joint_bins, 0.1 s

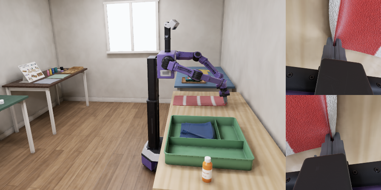R joints 71 14 84 53 -87 -73 -25, 639 -102 37, 20 0 -98, 98 1 20, 5. L joints 92 16 41 60 -57 -48 -38, 639 185 36, 21 0 -98, -98 -1 -21, 4. Torso joints 840. Base. Camera 273 -2421 831, -19 94 -30, 98 19 -4

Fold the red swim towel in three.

132 134 127 140 129 124 135 0 136 131 126 139 126 129 133 0 128 128 128 128
